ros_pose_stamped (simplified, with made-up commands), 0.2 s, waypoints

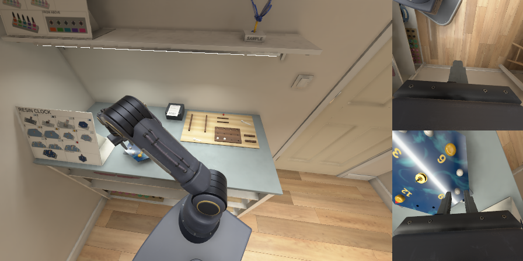R 585 -181 67, 0 0 -100, 5 100 0, 27. L 171 380 251, 1 0 -100, -48 88 0, 0. Base. Head -54 49. Camera 19 -63 686, 39 -53 -75, -81 -59 0
right_pose: {position: {x: 0.5853, y: -0.1811, z: 0.0666}, orientation: {x: 0.025, y: 1.000, z: -0.002, w: 0.002}}
right_gripper: {position: 0.0270}
left_pose: {position: {x: 0.1713, y: 0.3804, z: 0.2513}, orientation: {x: -0.248, y: 0.969, z: -0.002, w: 0.003}}
left_gripper: {position: 0.0000}
base: {forward: 0.0000, left: 0.0000, turn_left: 0.000}
head: {pan: -0.937, tilt: 0.847}

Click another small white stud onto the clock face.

right_pose: {position: {x: 0.5855, y: -0.1815, z: 0.0528}, orientation: {x: 0.025, y: 1.000, z: -0.002, w: 0.002}}
left_pose: {position: {x: 0.1713, y: 0.3802, z: 0.2514}, orientation: {x: -0.248, y: 0.969, z: -0.001, w: 0.003}}
head: {pan: -0.935, tilt: 0.847}
